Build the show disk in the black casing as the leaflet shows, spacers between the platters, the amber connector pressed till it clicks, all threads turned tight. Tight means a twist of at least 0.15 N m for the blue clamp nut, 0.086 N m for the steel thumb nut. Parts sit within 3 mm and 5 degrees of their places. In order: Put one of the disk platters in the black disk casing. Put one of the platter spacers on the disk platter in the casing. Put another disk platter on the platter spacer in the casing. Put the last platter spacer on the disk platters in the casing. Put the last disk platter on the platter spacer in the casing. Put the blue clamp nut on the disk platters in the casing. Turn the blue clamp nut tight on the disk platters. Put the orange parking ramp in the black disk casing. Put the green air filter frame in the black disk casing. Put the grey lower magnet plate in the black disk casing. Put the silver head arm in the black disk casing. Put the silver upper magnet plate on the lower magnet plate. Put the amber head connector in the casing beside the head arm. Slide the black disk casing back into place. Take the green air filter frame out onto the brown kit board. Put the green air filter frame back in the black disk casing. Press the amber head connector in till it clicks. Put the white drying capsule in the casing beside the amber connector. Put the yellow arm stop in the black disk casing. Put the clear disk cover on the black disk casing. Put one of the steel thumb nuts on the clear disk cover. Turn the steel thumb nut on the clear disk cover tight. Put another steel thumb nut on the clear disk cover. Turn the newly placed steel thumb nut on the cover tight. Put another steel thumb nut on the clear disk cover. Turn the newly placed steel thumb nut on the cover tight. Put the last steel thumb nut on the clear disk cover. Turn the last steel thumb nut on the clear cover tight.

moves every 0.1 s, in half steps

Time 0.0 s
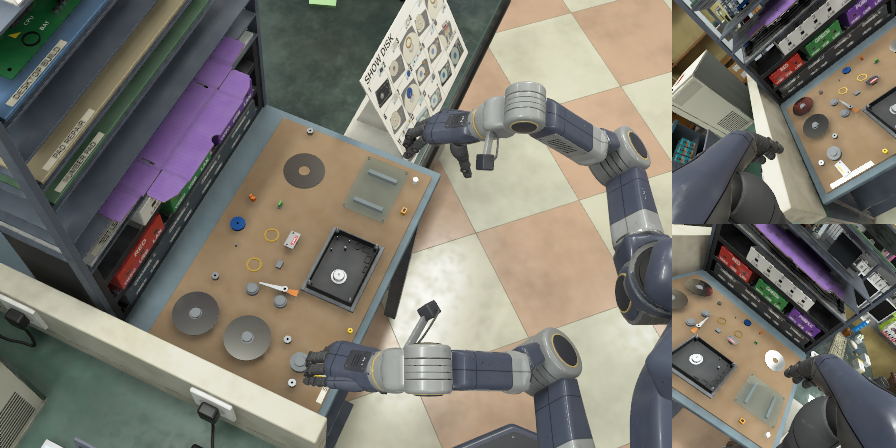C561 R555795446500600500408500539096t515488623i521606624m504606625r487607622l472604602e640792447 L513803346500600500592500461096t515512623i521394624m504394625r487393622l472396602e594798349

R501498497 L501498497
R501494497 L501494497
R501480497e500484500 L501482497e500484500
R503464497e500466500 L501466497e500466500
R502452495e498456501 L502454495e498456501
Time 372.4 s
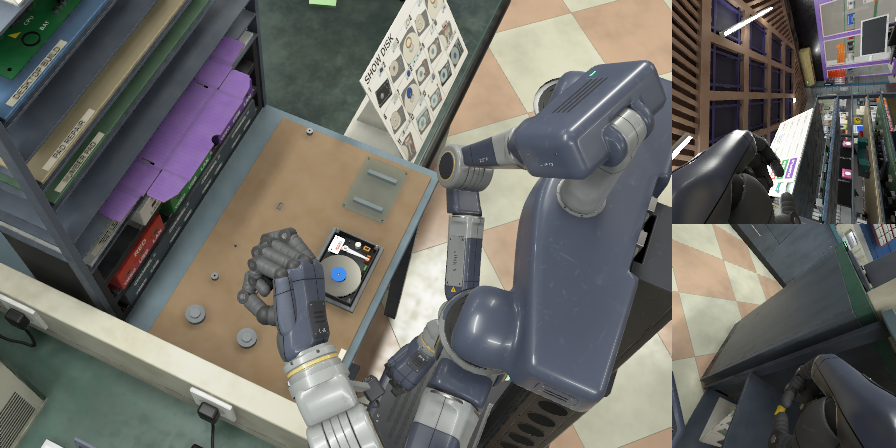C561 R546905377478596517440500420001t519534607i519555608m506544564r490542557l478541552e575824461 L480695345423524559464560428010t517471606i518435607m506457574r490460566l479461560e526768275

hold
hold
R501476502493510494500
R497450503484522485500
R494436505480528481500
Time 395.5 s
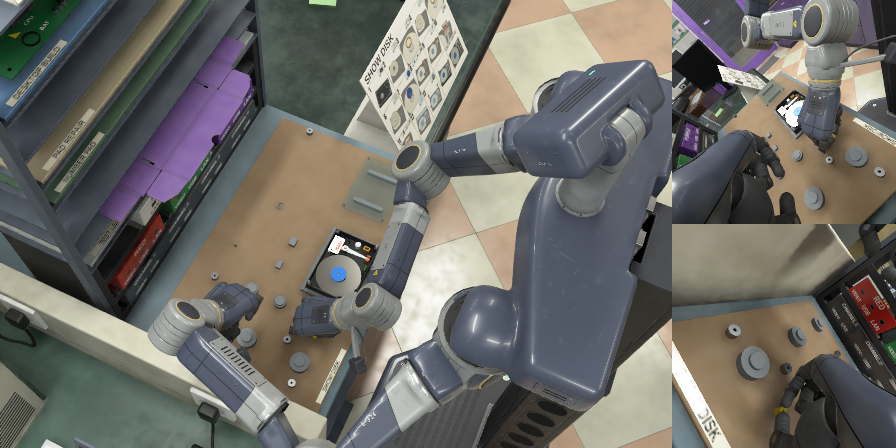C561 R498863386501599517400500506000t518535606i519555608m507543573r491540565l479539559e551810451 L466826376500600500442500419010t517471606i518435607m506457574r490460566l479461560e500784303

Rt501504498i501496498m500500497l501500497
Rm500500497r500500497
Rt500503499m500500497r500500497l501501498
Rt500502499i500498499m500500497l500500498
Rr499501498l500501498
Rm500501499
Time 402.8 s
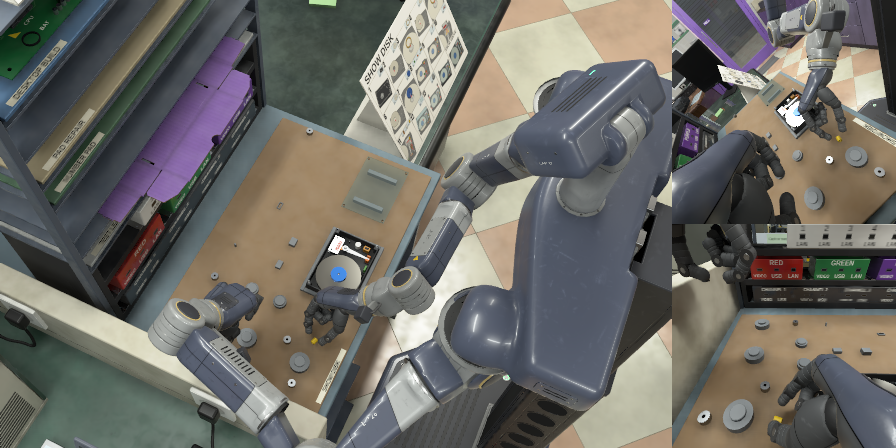C561 R499855383461581457425500567009t515529625i515563625m506544574r490540566l478539560e578826455 L466826376500600500442500419010t517471606i518435607m506457574r490460566l479461560e500784303

R503506503
R504508500498500501500
hold
hold
hold
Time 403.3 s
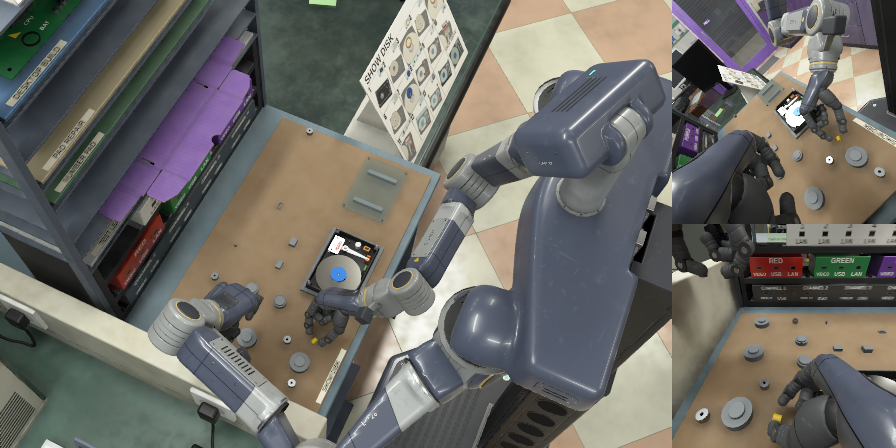C561 R500857383461581456425500567009t515529625i515563625m506544574r490540566l478539560e579827455 L466826376500600500442500419010t517471606i518435607m506457574r490460566l479461560e500784303

R503510501
R503520501e499500503
R503518501
R501512502
hold
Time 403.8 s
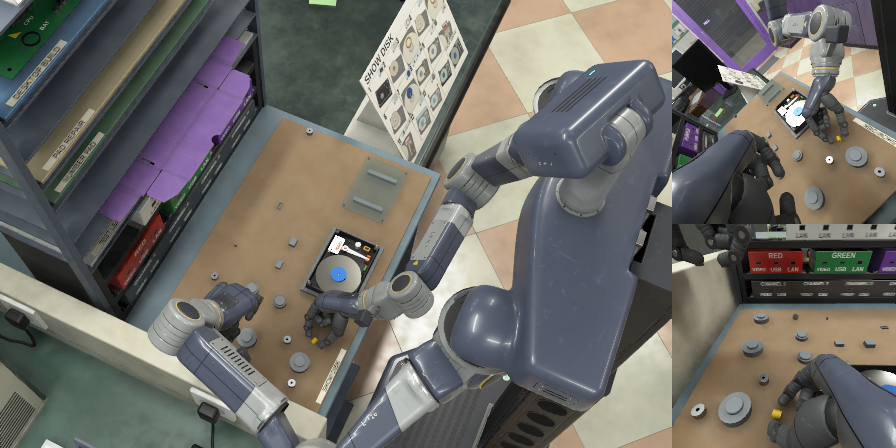C561 R499860383461581456425500567009t515529625i515563625m506544574r490540566l478539560e579827455 L466826376500600500442500419010t517471606i518435607m506457574r490460566l479461560e500784303

R503504501
Rt499500500
Rt499506500i500495500
hold
Ri501494500
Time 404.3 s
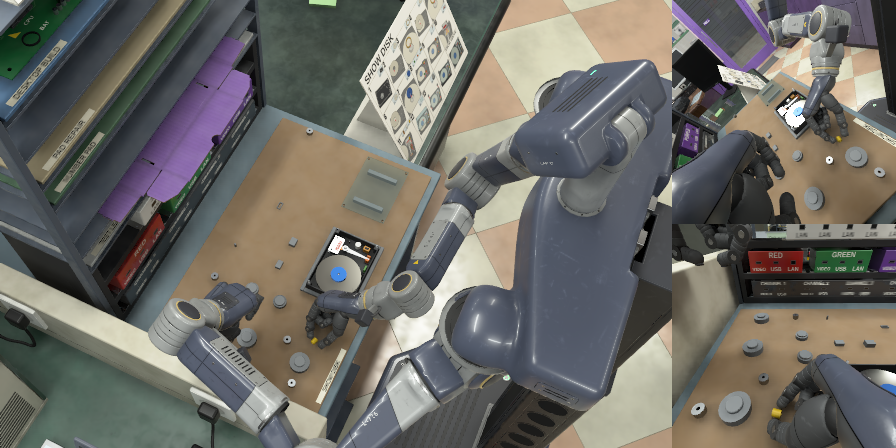C561 R500860383461581456425500566006t516531625i515560626m506544574r490540566l478539560e579827455 L466826376500600500442500419010t517471606i518435607m506457574r490460566l479461560e500784303

Rt500508499i501494500
Rt499508499i500495500
Rt499508499i500494500
Rt499508499i501495499
Rt499506498
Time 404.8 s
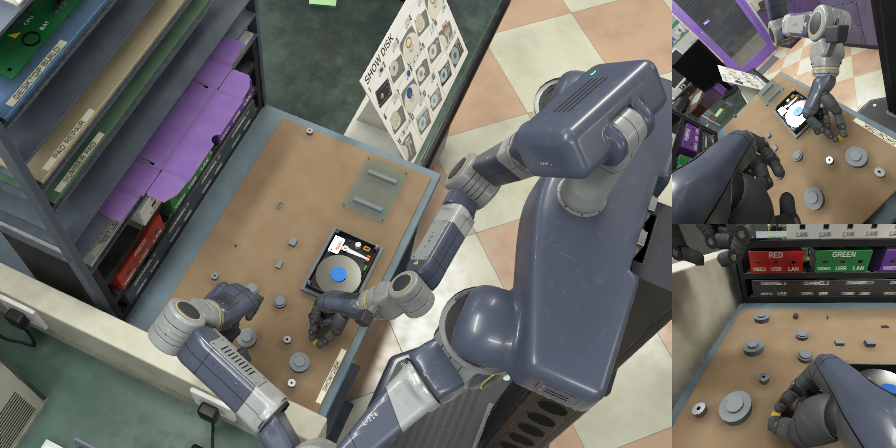C561 R500860383461581456425501566000t516534626i516554626m506544574r490540566l478539560e579827455 L466826376500600500442500419010t517471606i518435607m506457574r490460566l479461560e500784303

Rt499509497i501494498m500500497r500500497l501500498
hold
R501504502t499510497i501493498m500500497r500500497l501500497
Rm500500497r500500497l501500497
hold
Rm500500497r500501498l500501498
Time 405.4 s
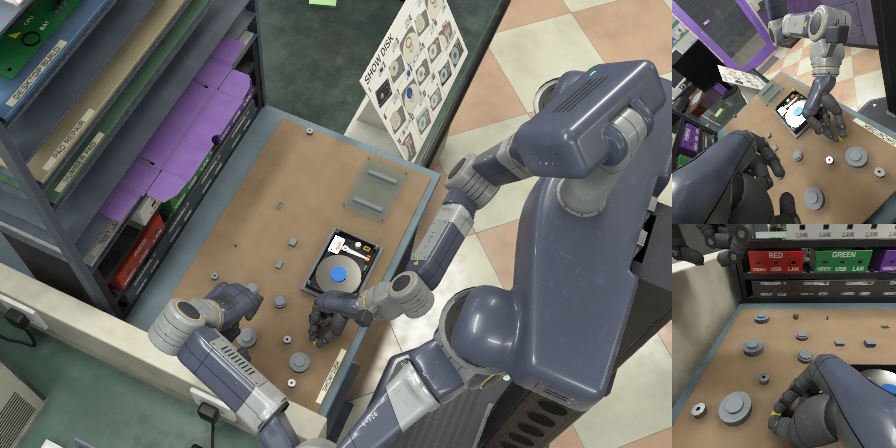C561 R500860383461581456425500566000t517535625i517552626m506544569r490540561l479539555e579827455 L466826376500600500442500419010t517471606i518435607m506457574r490460566l479461560e500784303

hold
Rt499505499i500497499m500500499
R501502502t500501500i500501500m500500501r500499501l500499501
R501500502t500499500i500502500
R503498501t500497500i500503500
R503492501t500496500i500503500m500500501
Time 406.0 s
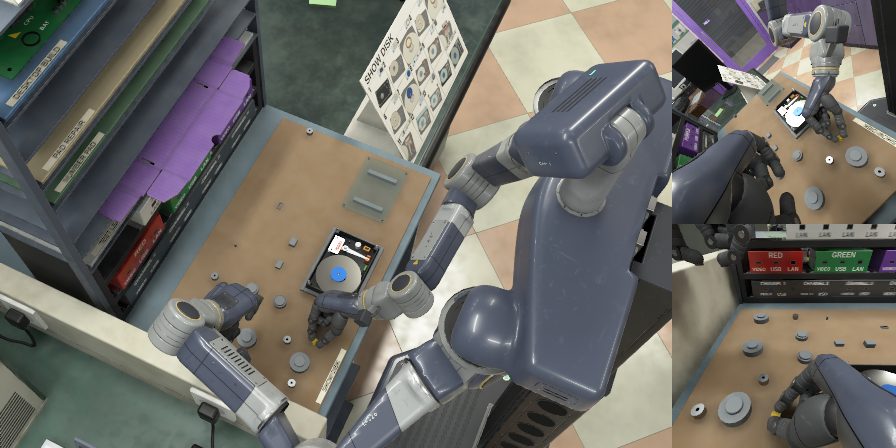C561 R500860383461581456425500567001t517533625i517554626m506544569r490540561l479539556e579827455 L466826376500600500442500419010t517471606i518435607m506457574r490460566l479461560e500784303

R502486499t499493499i499509500m500500502r500500501l501500501
R501478497504500498500t499497499m500500502r500500502l501500502
R498472496508500494500t499500499i499506500m500500502r500501503l500500502
R496470495509498491500m500500502r500501503l500500502
R495472494509498491500t499502500m500500502r500500502l500500502
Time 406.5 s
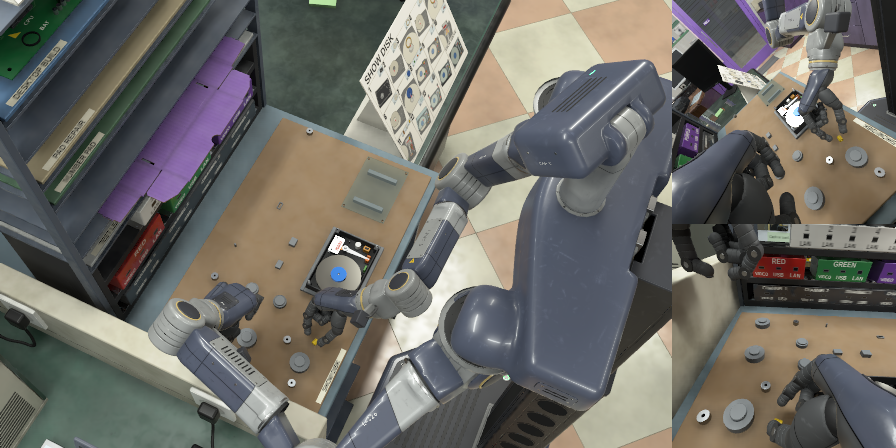C561 R499855383464584459425500567009t516529624i516563626m506544571r491540564l479539557e573825454 L466826376500600500442500419010t517471606i518435607m506457574r490460566l479461560e500784303

R498480496506500495500m500500502r500500502
R502490499m500500502l500500501
R503496501
R503498501500500500500
hold
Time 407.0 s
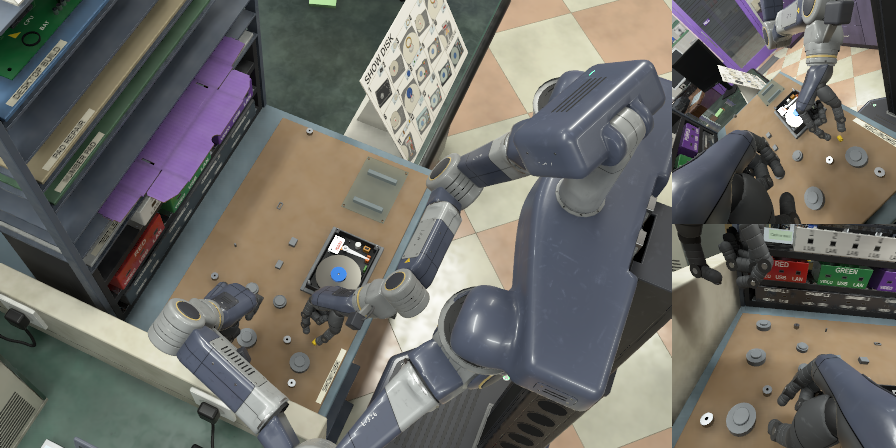C561 R498852382467586462425500566008t515531624i516563626m506544574r491540566l479539559e569824453 L466826376500600500442500419010t517471606i518435607m506457574r490460566l479461560e500784303

hold
R503494501
R503488501
hold
hold
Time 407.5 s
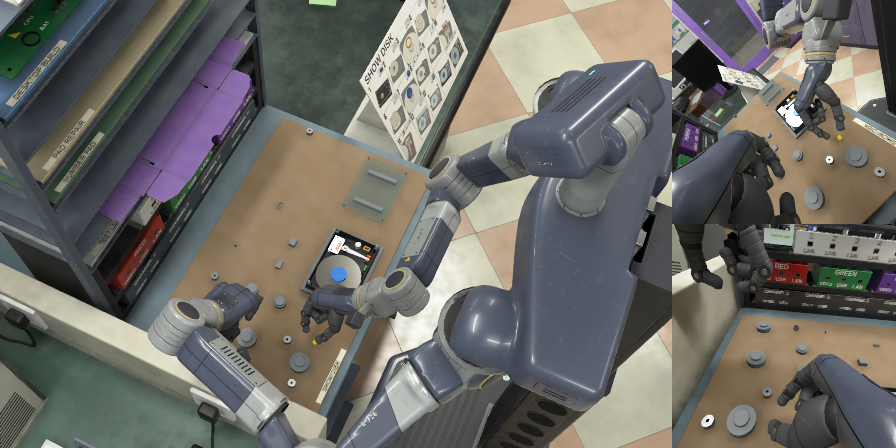C561 R498851382467586462425500566008t515531624i516563626m506544574r491540566l479539559e569823453 L466826376500600500442500419010t517471606i518435607m506457574r490460566l479461560e500784303

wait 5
Rt500499500i500502500
Rt500490502i499512502
Rt500475502i499527501
Rt500466500i499535499
Rt500467497i500530496
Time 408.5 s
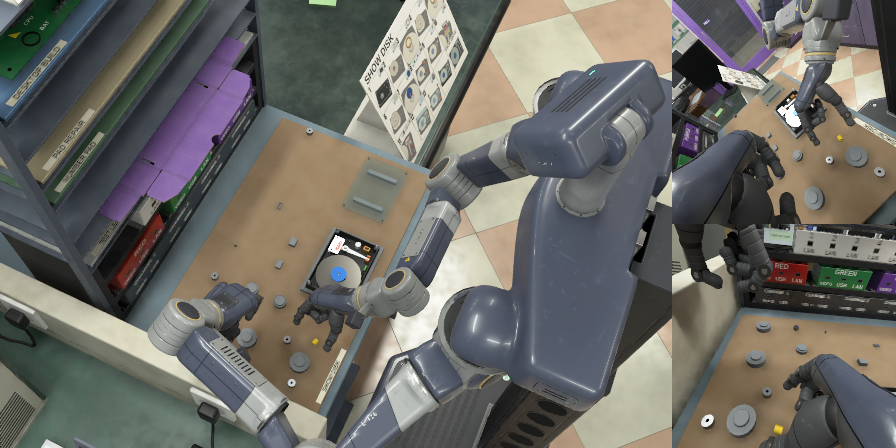C561 R498851382467586462425500566051t515503626i514595627m506544574r491540566l479539559e569823453 L466826376500600500442500419010t517471606i518435607m506457574r490460566l479461560e500784303

Ri501517496
hold
hold
hold
R503502501t500506501i500497501
R503504501t500515501i500489500
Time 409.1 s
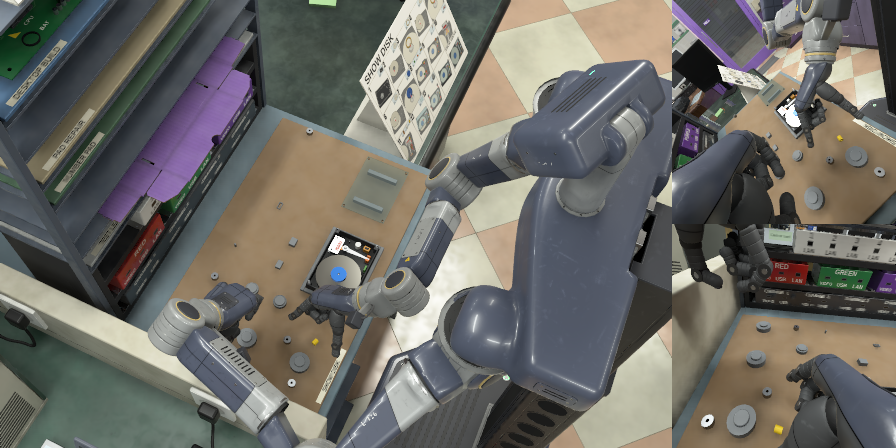C561 R498851382467586462425500566068t515489623i515602625m506544574r491540566l479539559e569824453 L466826376500600500442500419010t517471606i518435607m506457574r490460566l479461560e500784303

R503506501t500515499i500488500
R503506501t500512495i500490497
R503504501t500511488i500489486
R503504501t501511485i501488483
R503504501t501510487i501490486
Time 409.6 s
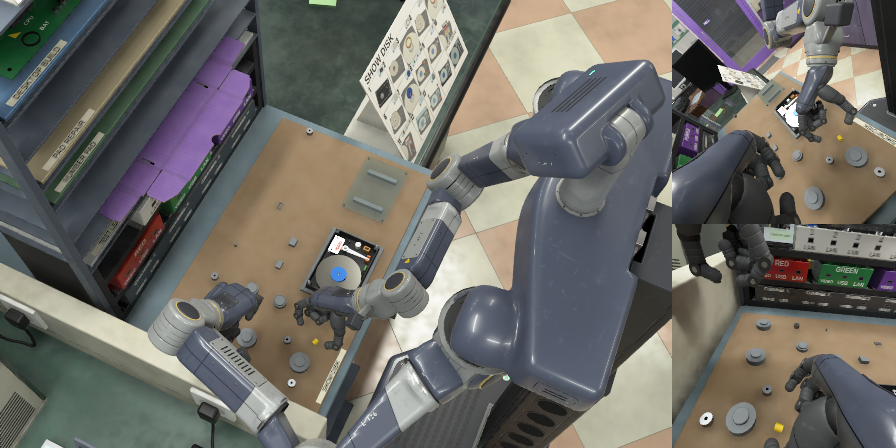C561 R498853382467586462425500566035t516512614i516580614m506544574r491540566l479539559e570824453 L466826376500600500442500419010t517471606i518435607m506457574r490460566l479461560e500784303

R503504501t501513493i501491494e495496503
R503506501t501510497i501490499
R501506502t501510499
R503506501t500500499i500499499m500500499r499500499l500500499
R503504501t499496500i500497500m500499500r499500500l501500500
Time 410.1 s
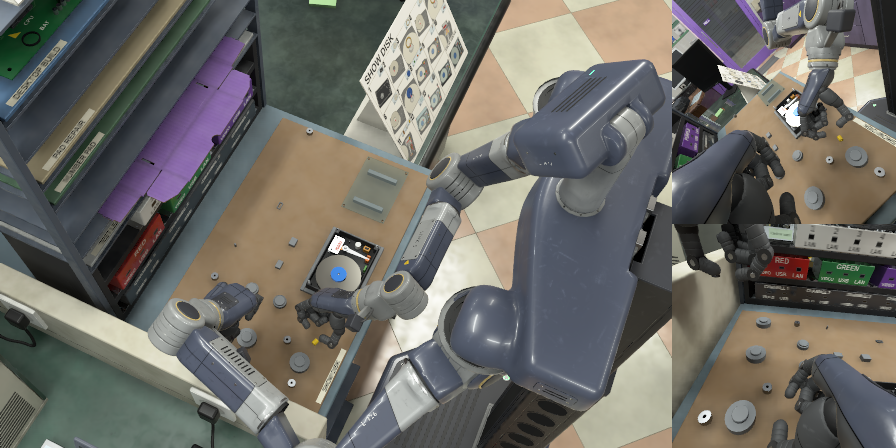C561 R498855382467587462425500566015t517526606i517568608m506544574r490540566l479539559e570824453 L466826376500600500442500419010t517471606i518435607m506457574r490460566l479461560e500784303

R503504501t500503500i500496500
R503504501t500499500i500497500
R503506501t500501500i500498500
R503506501t501502500m500501500
R503506501t501502499i501497499m500501499r500500499l500500499
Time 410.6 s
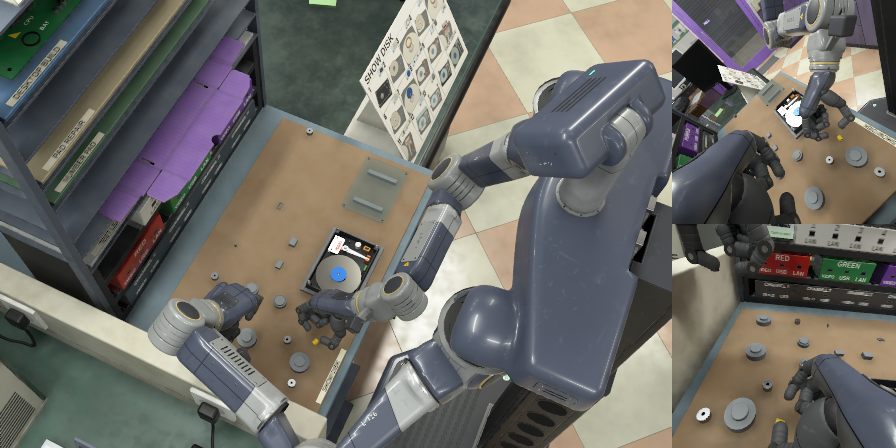C561 R498856382467586462425500566014t517525606i517565608m506543574r490540566l479539559e570824453 L466826376500600500442500419010t517471606i518435607m506457574r490460566l479461560e500784303

R503504501t501502500i500499500m500501500r501500500l500500501
R503504501t500501500i500498500l500501500
R503506501t500503499i500498499m500500498r500500498l500501498
R504506500t500501500i500500499m500500501r499500500l501500500
R504504500t500501500i500502500l500499501
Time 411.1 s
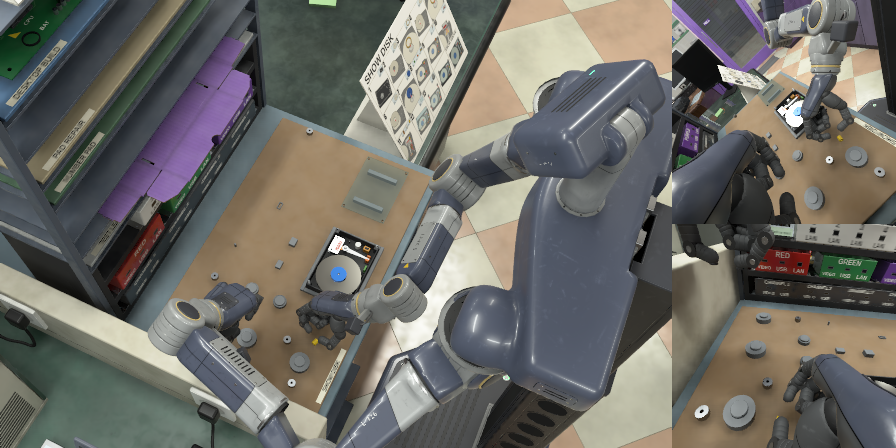C561 R498858382467587462425500566009t517529605i518562607m507544573r490540565l479540558e571824453 L466826376500600500442500419010t517471606i518435607m506457574r490460566l479461560e500784303

R503504501t500500501
R501504502r500500501
R503504501
R503504501
hold
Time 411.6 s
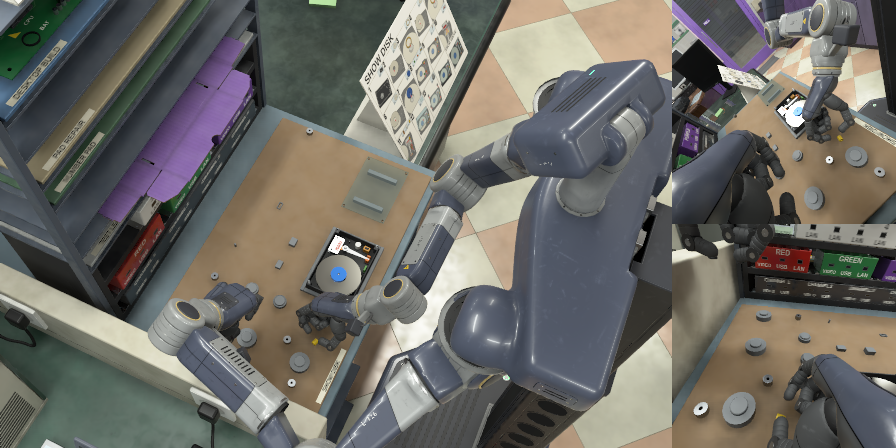C561 R498859382467587462425500566010t517529606i518565607m506544575r490540566l478539560e572825453 L466826376500600500442500419010t517471606i518435607m506457574r490460566l479461560e500784303

R503502501
R503504501
R503504501
R503502501
hold
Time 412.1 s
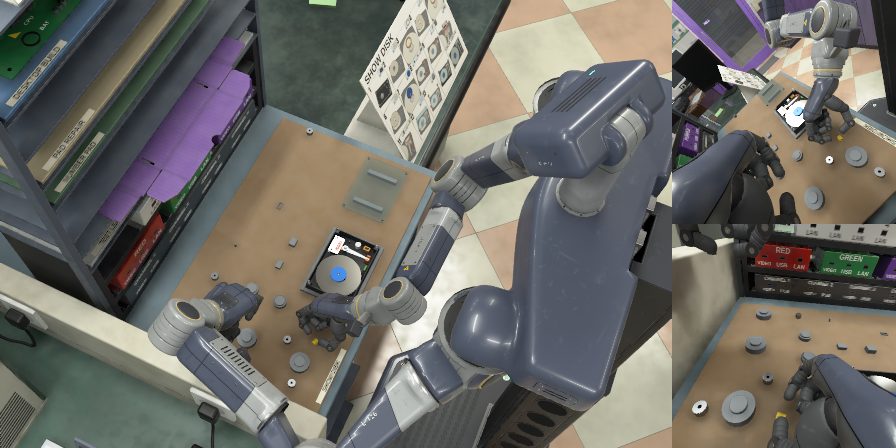C561 R498861382467586462425500566010t517529606i518565607m506544575r490540566l478539560e572825453 L466826376500600500442500419010t517471606i518435607m506457574r490460566l479461560e500784303

hold
R504508500
R506518499500502500500
R504518498
R504512498
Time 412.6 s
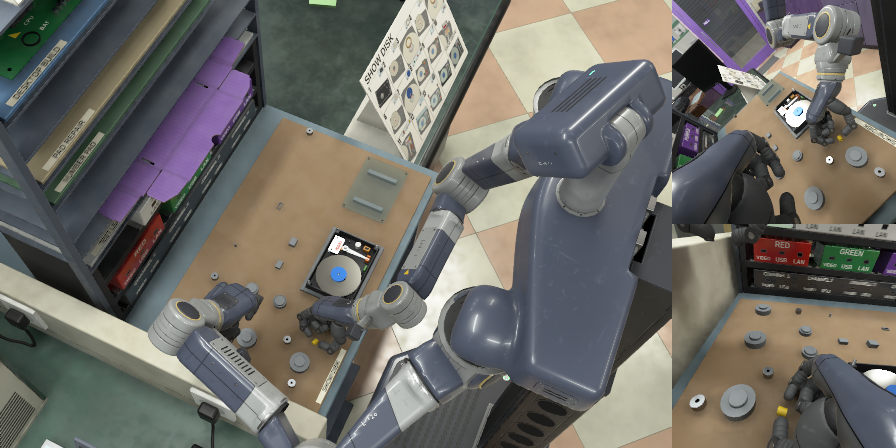C561 R499864382467587463426500567010t517529606i518565607m506544575r490540566l478539560e573825452 L466826376500600500442500419010t517471606i518435607m506457574r490460566l479461560e500784303

R503508501
R503508501
hold
hold
R503504501502500499500
hold
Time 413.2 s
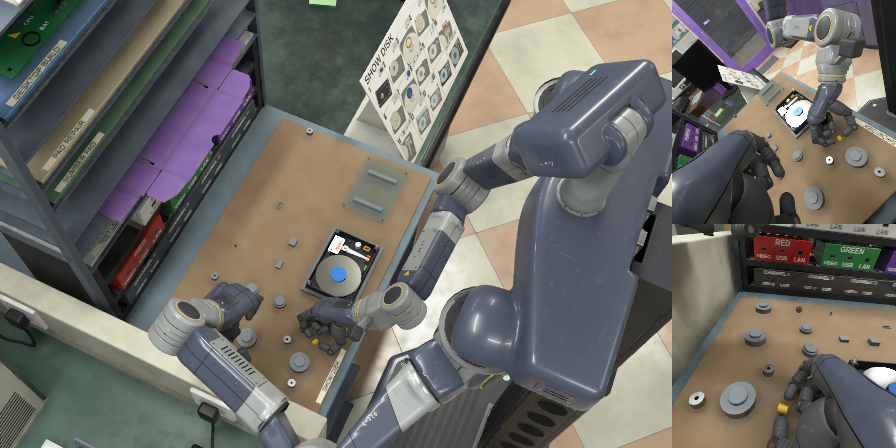C561 R499865382467587463426500567010t518529606i518565607m506544575r490540566l478539560e573825452 L466826376500600500442500419010t517471606i518435607m506457574r490460566l479461560e500784303

Rt500504501i500496501
Rt500505500
Ri500495500
Ri500495500
Ri500495500
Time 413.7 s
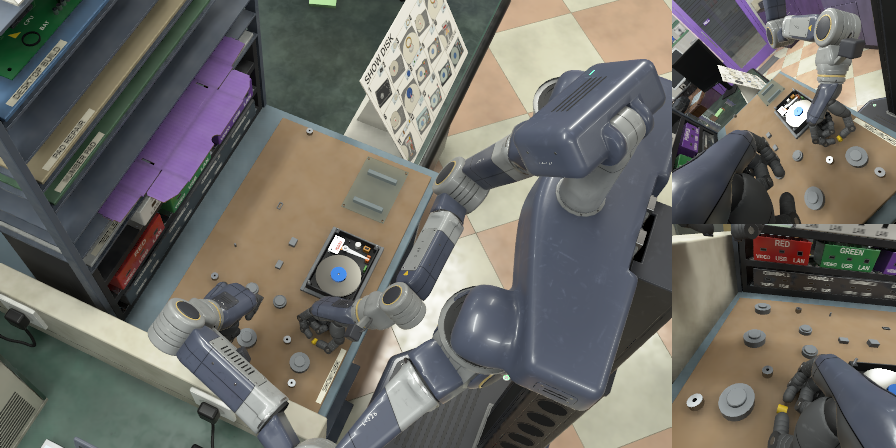C561 R498865382466587463426500567004t518534606i518562608m506544575r490540566l478539560e573825452 L466826376500600500442500419010t517471606i518435607m506457574r490460566l479461560e500784303

Ri501495500
R507504497t500502501i501495500
Ri501495500
Rt499503500i500495500
Rt500498500i500499500
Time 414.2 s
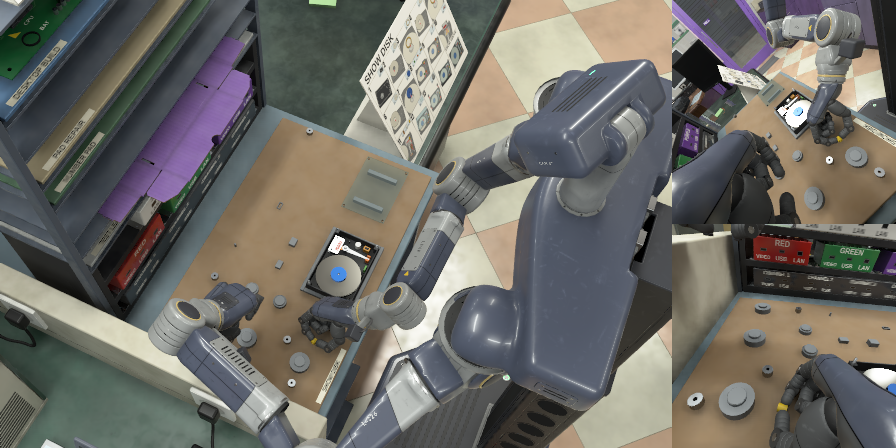C561 R499865382466587463426500567000t518536606i519557608m506544575r490540566l478539560e573825452 L466826376500600500442500419010t517471606i518435607m506457574r490460566l479461560e500784303

Rt500500499i500498498m500500499r500500499l501501499
Rt500502498i500497497m500500497r500500497l501500497
Ri500497498
Ri501497499m500500497r500500497l501500497
Rm500500497r500500497l501500497
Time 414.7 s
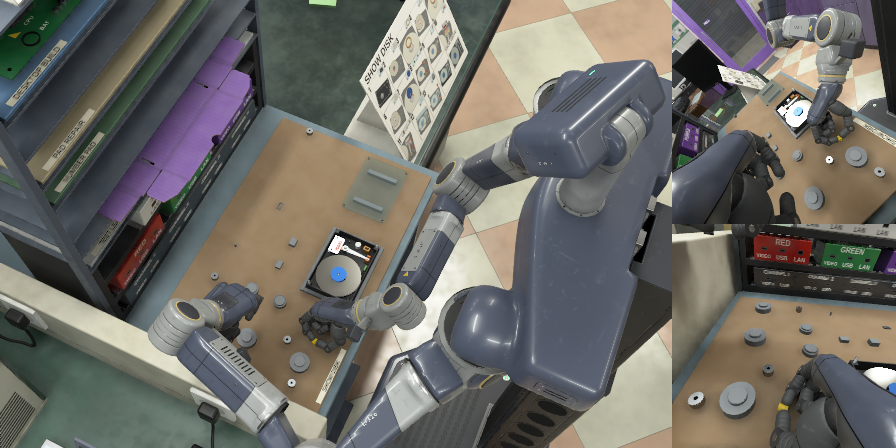C561 R499865382467587463426500567000t518536605i519556607m507544572r490540563l479539557e573825452 L466826376500600500442500419010t517471606i518435607m506457574r490460566l479461560e500784303

Rm500500497
Rm500500497r500500497l500500498
hold
R503498501m500500497r500501498l500501498e493496503
R503496501
